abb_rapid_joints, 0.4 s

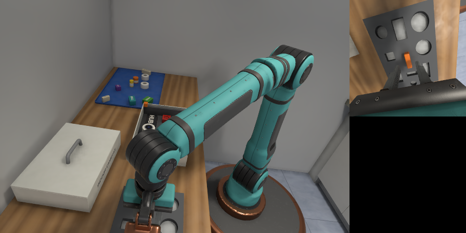R joints -57 6 98 0 76 -45, 412 548 912, 0 -1 -100, -98 -21 0, 40. Base. Camera 322 850 1442, 16 -82 -55, -96 -26 12
MoveAbsJ [-57.4,5.8,98.2,-0.2,76.1,-44.6], vmax, fine, tool0;
g_MoveTo 40.5;
Set_base [0.0,0.0,0.0];

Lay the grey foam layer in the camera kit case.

MoveAbsJ [-57.4,6.0,98.8,-0.1,75.3,-44.7], vmax, fine, tool0;
Set_base [0.1,0.0,0.0];
